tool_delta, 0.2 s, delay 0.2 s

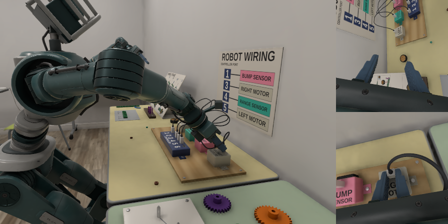R 184 289 688, 65 74 17, 26 -1 -97, 15. L -140 39 1237, 65 62 -45, -67 74 5, 56. Base. Camera 359, 0 24 97, 100 -1 0

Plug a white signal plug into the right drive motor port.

R501500500500501500515 L500500500 B500500500
